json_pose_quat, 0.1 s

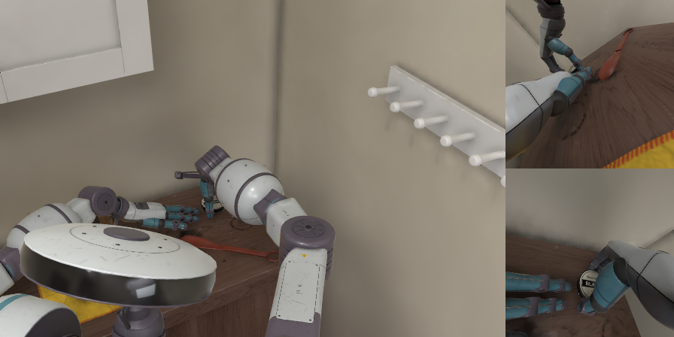R 966 187 861, 0 1 -100, 97 26 0, 69, tips 22 8 154, 30 96 155, 6 98 155. L 826 300 801, 14 -15 -98, -70 69 -21, 35, tips 73 -128 92, 37 -175 122, 6 -190 125. Camera -356 -306 1992, 79 22 -58, 27 -96 1
{"right": {"position": [0.966, 0.187, 0.861], "rotation": [0.004, -0.610, -0.793, -0.002], "gripper": 0.069, "thumb": [0.022, 0.008, 0.154], "index": [0.030, 0.096, 0.155], "middle": [0.006, 0.098, 0.155]}, "left": {"position": [0.826, 0.300, 0.801], "rotation": [0.036, -0.384, 0.917, -0.098], "gripper": 0.035, "thumb": [0.073, -0.128, 0.092], "index": [0.037, -0.175, 0.122], "middle": [0.006, -0.190, 0.125]}}

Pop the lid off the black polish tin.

{"right": {"position": [0.966, 0.187, 0.860], "rotation": [0.005, -0.610, -0.793, -0.001], "gripper": 0.051, "thumb": [0.023, 0.035, 0.152], "index": [0.030, 0.088, 0.154], "middle": [0.006, 0.095, 0.154]}, "left": {"position": [0.825, 0.300, 0.800], "rotation": [0.033, -0.380, 0.919, -0.094], "gripper": 0.034, "thumb": [0.072, -0.129, 0.092], "index": [0.037, -0.178, 0.119], "middle": [0.006, -0.190, 0.126]}}
